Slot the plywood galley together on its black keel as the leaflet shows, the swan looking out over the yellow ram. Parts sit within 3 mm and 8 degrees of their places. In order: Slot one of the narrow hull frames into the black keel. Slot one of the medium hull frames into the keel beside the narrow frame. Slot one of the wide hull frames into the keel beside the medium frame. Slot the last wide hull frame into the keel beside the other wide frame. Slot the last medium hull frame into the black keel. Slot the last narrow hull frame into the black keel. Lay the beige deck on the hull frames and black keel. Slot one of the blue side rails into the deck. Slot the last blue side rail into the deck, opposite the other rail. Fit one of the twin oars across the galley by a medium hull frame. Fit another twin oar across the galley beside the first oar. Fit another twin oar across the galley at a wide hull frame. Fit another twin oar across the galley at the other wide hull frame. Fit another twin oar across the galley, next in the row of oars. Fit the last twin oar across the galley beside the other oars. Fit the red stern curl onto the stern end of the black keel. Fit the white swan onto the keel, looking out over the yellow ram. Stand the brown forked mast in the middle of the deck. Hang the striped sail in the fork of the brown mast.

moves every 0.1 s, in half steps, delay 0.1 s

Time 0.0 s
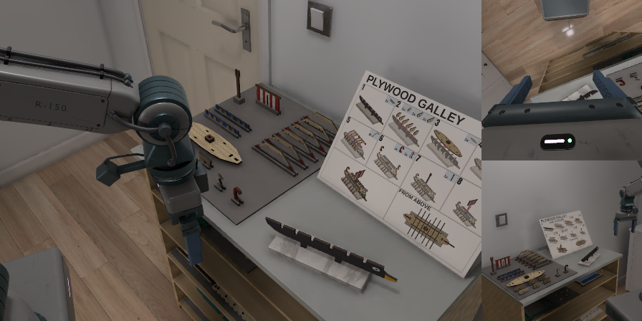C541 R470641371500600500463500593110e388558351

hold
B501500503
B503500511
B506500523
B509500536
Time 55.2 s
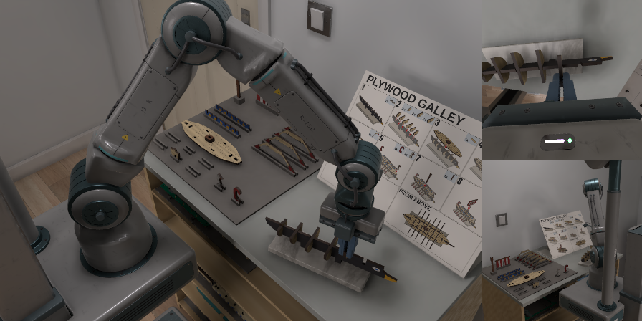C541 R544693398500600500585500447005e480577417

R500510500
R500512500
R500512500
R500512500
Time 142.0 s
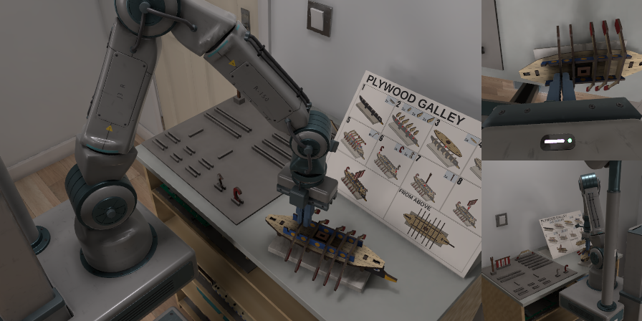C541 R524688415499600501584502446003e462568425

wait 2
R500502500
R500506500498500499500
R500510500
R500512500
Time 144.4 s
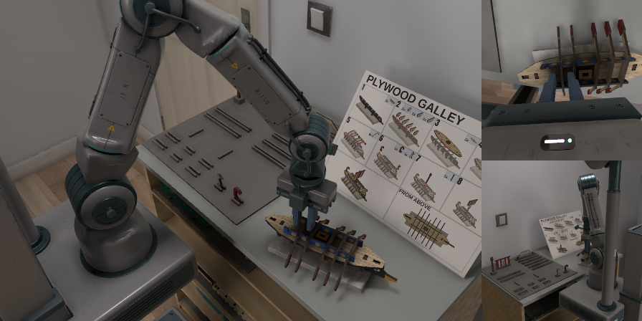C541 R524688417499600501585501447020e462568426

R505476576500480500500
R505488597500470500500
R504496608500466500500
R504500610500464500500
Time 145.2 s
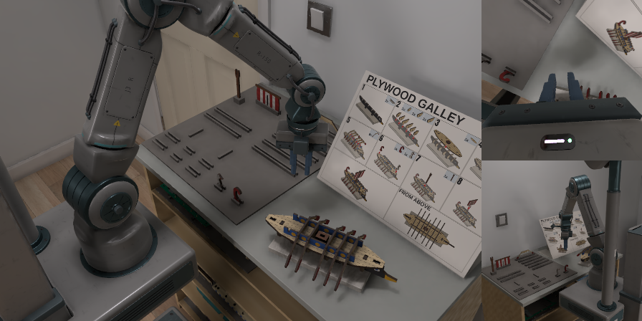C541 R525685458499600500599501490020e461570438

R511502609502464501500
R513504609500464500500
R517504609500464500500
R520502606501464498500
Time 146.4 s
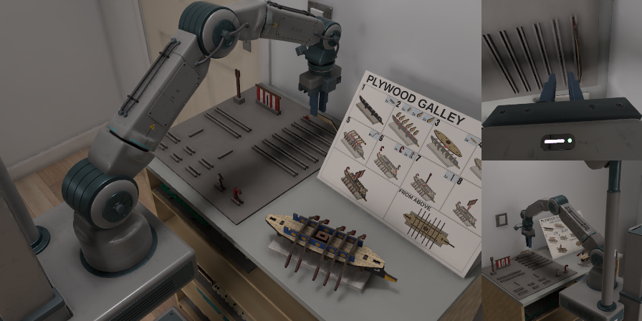C541 R546689520499600500579501562020e482604466

R527534533
R512528514503496499500
R501516503
R500506500
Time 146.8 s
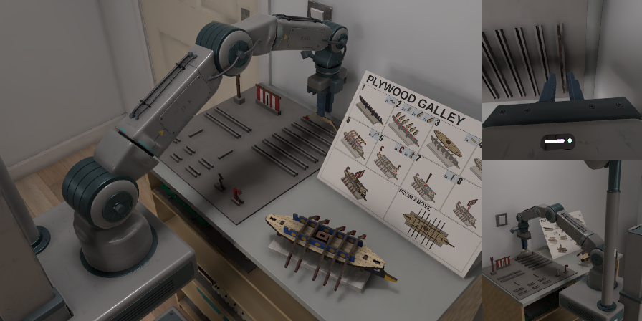C541 R549694524499600500576501566020e485612469

hold
hold
R500508500
R500518500
R500526500
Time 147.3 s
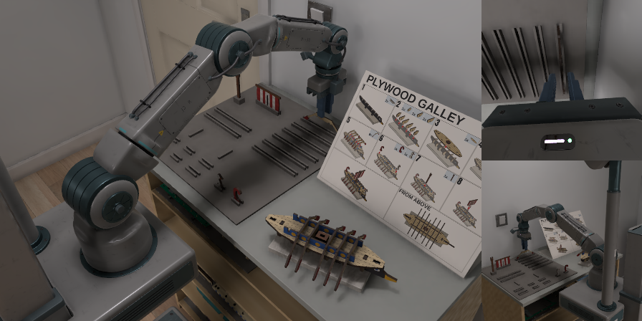C541 R550695524499600500576500565020e486613469

R500522500
R500512500
R500504500
hold
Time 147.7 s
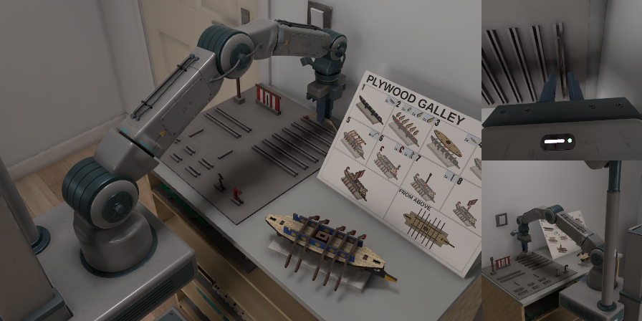C541 R550699525499600500576500565020e486614470

R500500500500500500480
hold
hold
hold
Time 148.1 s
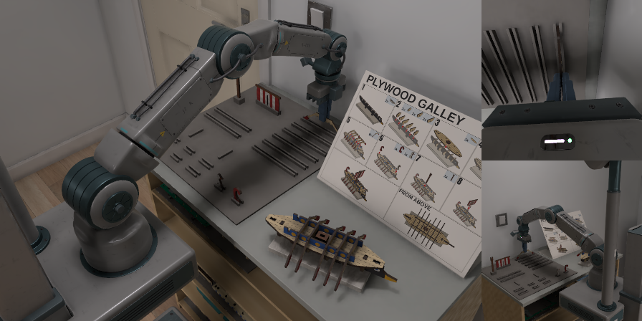C541 R550699525499600500576500565003e486614470

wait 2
R500490500
R500478500
R500470500
R497468497
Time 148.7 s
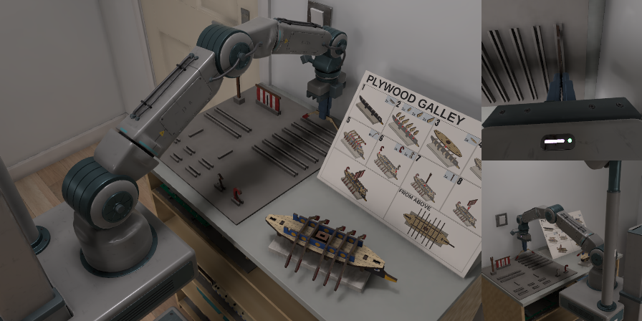C541 R550696525499600500576500565003e486612469

R484464482500504500500
R465460464500510500500
R443462444500520500500
R429472427500530500500
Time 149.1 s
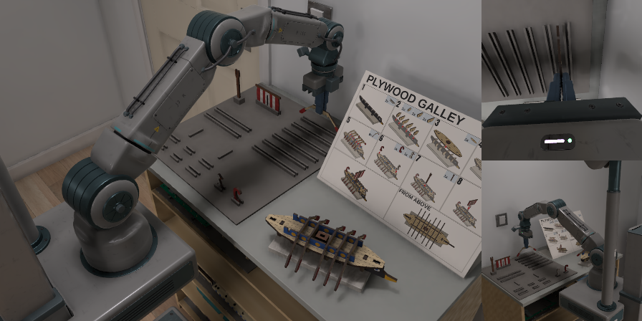C541 R543688518500600501580500560003e479599465

R419480418500534500500
R416484417500536500500
R418486416499536502500
R424488412499536502500
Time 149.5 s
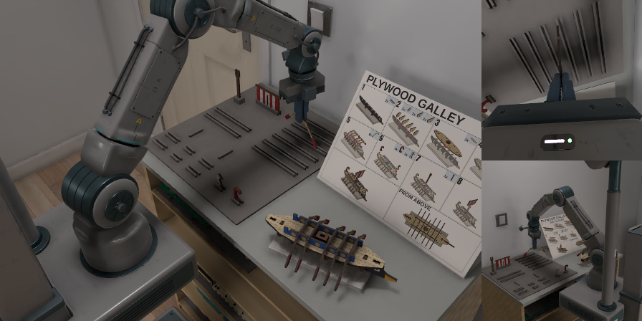C541 R526685501500600501593499538003e465581455

R431488406499536502500
R440486401497538501500
R450486397497536501500
R463486391500536500500
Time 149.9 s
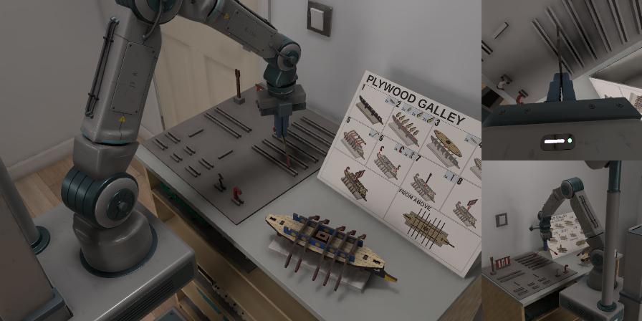C541 R514682481500600500599500513003e454570444

R478486387500536500500
R491486383500536500500
R501488383499536502500
R511488385499536502500
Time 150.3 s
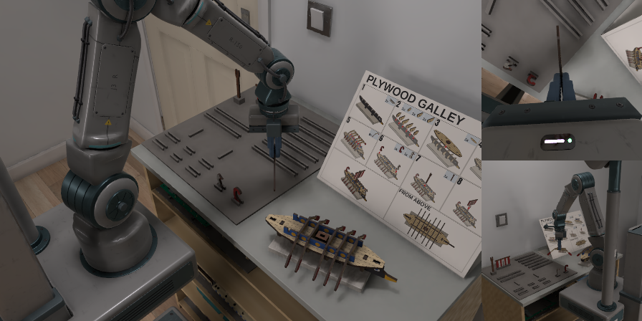C541 R511679457501600501599499487003e448564431

R520488385497536501500
R524488386498536499500
R524496386498536499500
R523508388500536500500
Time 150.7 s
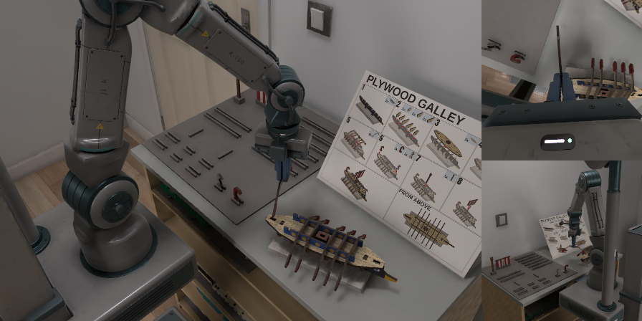C541 R515677434501600500592500462003e448562424

R520530406500530500500
R516548431498522499500
R509548463
R504538486
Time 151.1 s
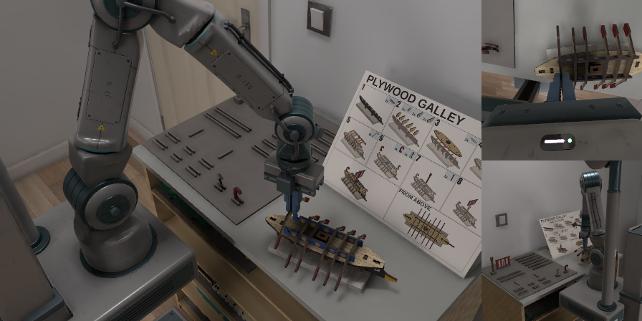C541 R519685419500600500585500447003e456565425

R501520498500500500500
hold
hold
hold
R500502500
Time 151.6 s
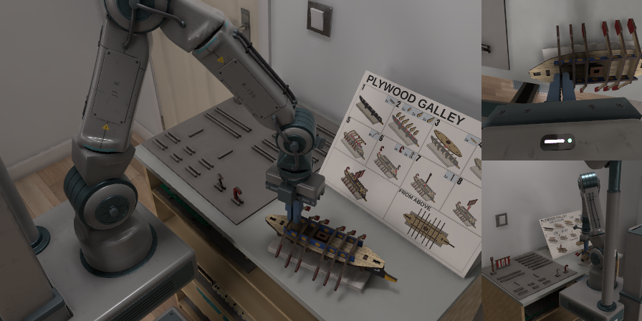C541 R519688419500600500585500447003e458566426

R500506500500502500500e505500493
R500508500
R500508500
R499510502
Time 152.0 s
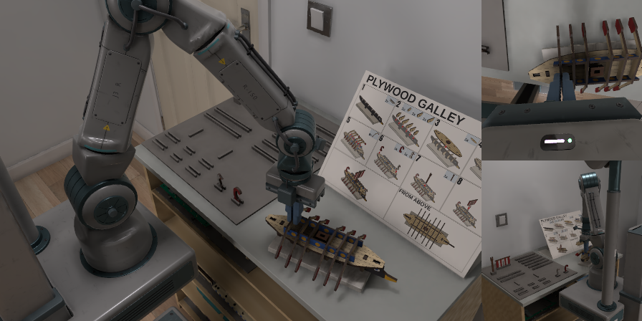C541 R519689419500600500584500446003e459566425

R499510502
R498510499
R498510499
R498510499
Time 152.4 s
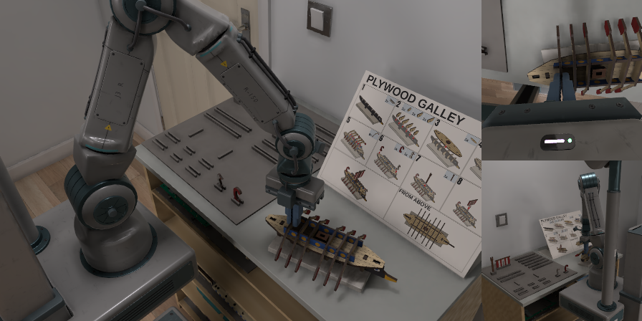C541 R519691419500600500584500446003e460567426

R500510500
R500506500
hold
hold
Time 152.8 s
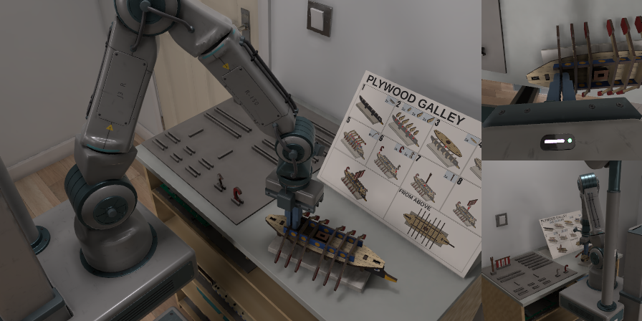C541 R518693419500600500584500446003e461567426

R500500500500500500510
hold
hold
hold
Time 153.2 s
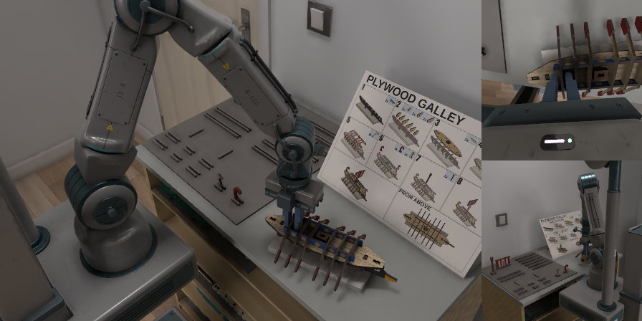C541 R518693419500600500584500446013e461567426

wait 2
R500484500
R497468501500498500509
R489462511500490500500
R480470522500480500500
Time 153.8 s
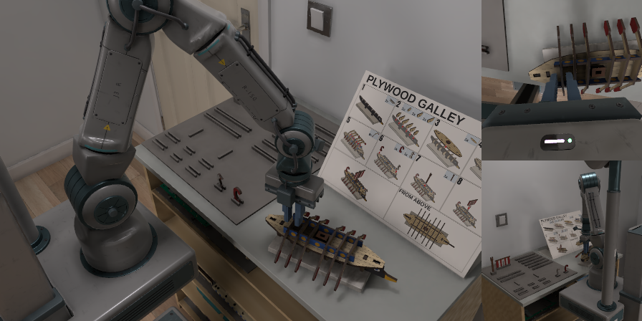C541 R518688419501600500586500449022e457565425

R474480530500470500500
R470488535500466500500
R467494536500464500500
R467498536499464502500
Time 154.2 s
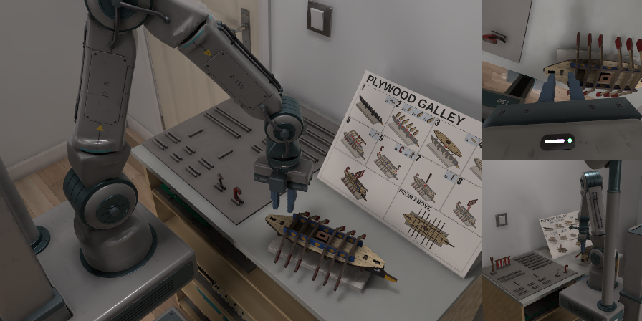C541 R512685426501600500595499469022e450563423

R468500534499462502500
R468502534502462501500
R470502535502464501500
R470502535500464500500
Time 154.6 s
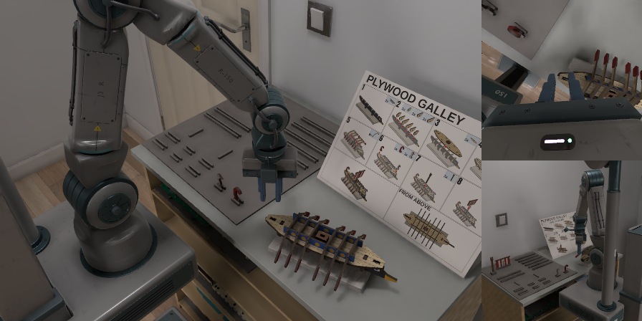C541 R505685433500600501600500496022e446562422

R469502537500464500500
R468504534500464500500
R468504534500464500500
R470506535500464500500
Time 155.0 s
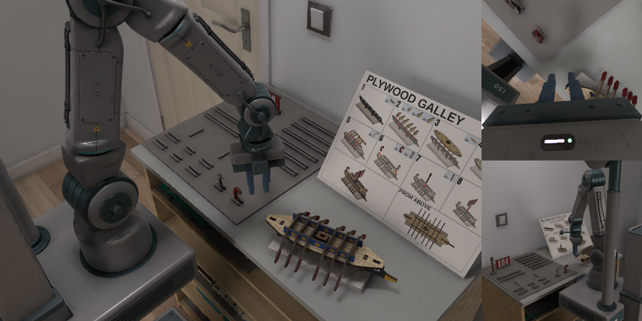C541 R499686440500600500598500522022e443561422

R468506534500462500500
R468508534499462502500
R470510535499464502500
R470514535502464501500
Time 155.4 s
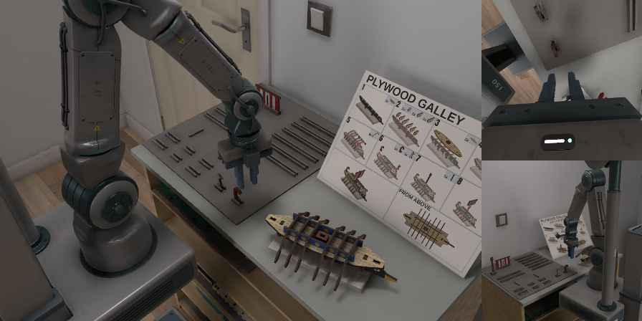C541 R492687448500600500588500547022e442561423

R472520531502466501500
R473526528500468500500
R483530519500480500500
R492526510500490500500
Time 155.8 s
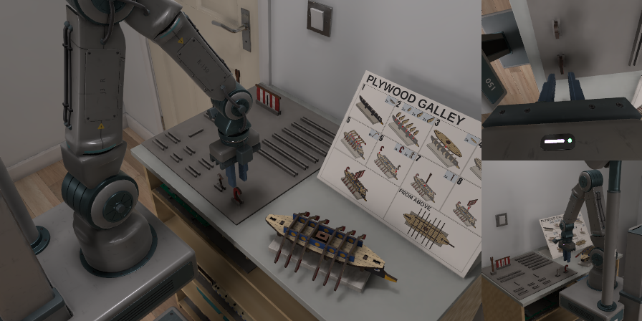C541 R487692453500600500576500565022e444562426

R498516499
hold
hold
hold
R502514501
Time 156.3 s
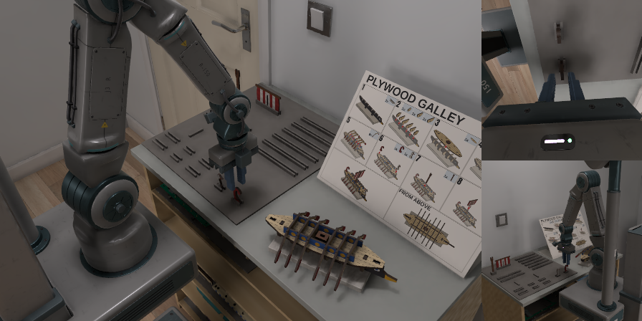C541 R487694453500600500576500565022e445562428

R502528501
R500534500
R500530500
R500518500
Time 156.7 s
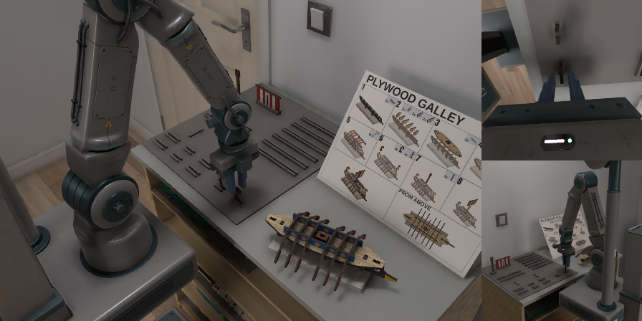C541 R487700453500600500576500565022e450565432

R500508500
hold
hold
R500500500502500501478
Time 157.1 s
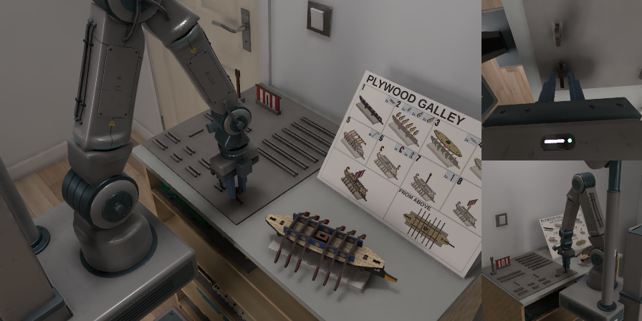C541 R487701453500600500576500565022e451565433

hold
R500500500500500500500
hold
hold
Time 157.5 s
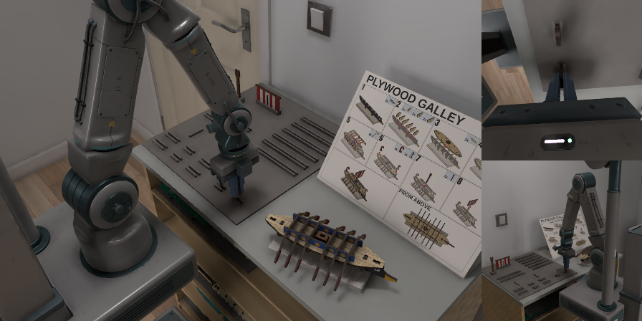C541 R487701453500600500576500565006e451565433

hold
R500488500
R500478500
R500470500
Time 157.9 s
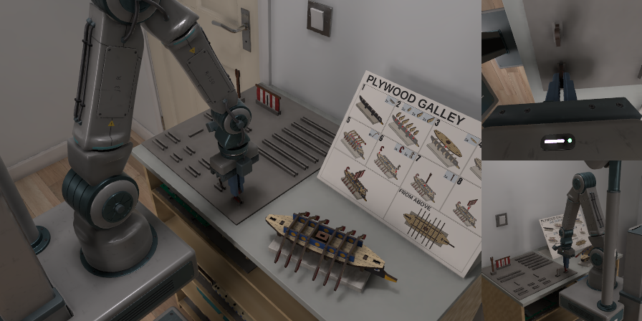C541 R487699454500600500576500565006e449564431

R503468497
R513460486500496500500
R522452468500490500500
R538448445500482500500
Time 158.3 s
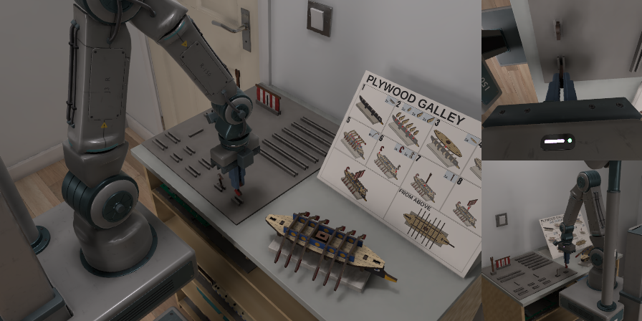C541 R489691451500600501574500568006e444561425

R553452425500476500500
R562458415497474501500
R562466413497476501500
R559482421498478499500
